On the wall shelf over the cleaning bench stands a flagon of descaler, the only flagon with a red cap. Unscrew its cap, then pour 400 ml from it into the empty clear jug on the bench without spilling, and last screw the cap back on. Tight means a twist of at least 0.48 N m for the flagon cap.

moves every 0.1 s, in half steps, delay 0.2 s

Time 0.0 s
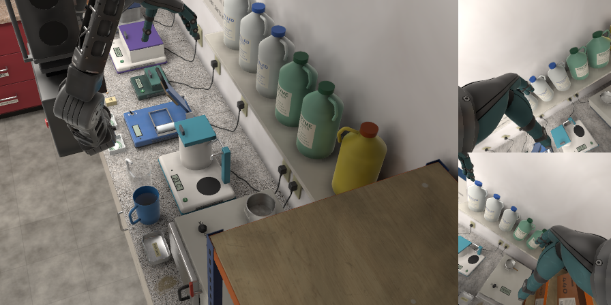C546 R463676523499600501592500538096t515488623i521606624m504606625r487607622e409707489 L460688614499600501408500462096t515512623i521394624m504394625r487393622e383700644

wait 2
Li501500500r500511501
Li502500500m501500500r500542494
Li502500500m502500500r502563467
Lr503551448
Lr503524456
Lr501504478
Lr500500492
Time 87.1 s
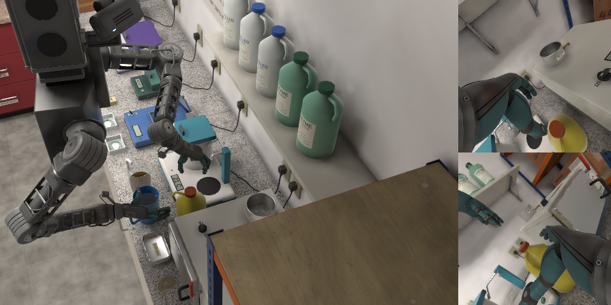C546 R431891567561511578578501438096t515466608i521627609m504628610r487629606e342832490 L469856570500600501400500495069t515495624i523412625m506411625r490460566e444793659

hold
hold
hold
hold
hold
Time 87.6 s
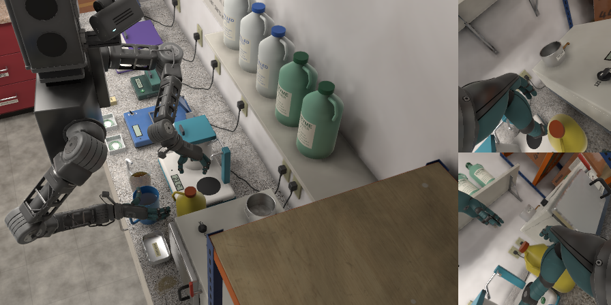C546 R431892567561511578578501438096t515466608i521627609m504628610r487629606e342832490 L469856570500600501400500495069t515495624i523412625m506411625r490460566e444793659

hold
hold
hold
hold
hold
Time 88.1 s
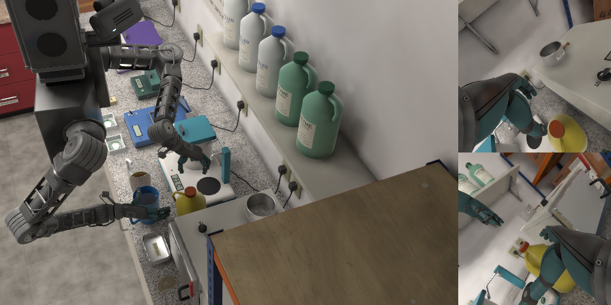C546 R431892567561511578578501438096t515466608i521627609m504628610r487629606e342832490 L469856570500600501400500495069t515495624i523412625m506411625r490460566e444793659

hold
hold
hold
hold
hold
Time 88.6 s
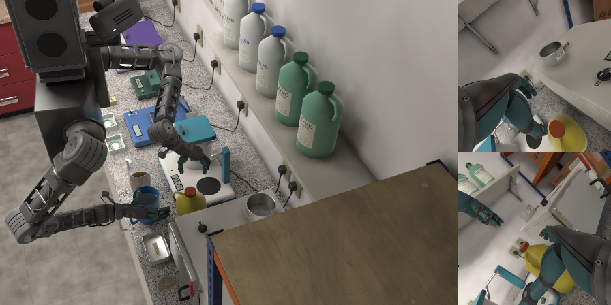C546 R431892567561511578578501438096t515466608i521627609m504628610r487629606e342832490 L469856570500600501400500495069t515495624i523412625m506411625r490460566e444793659

done
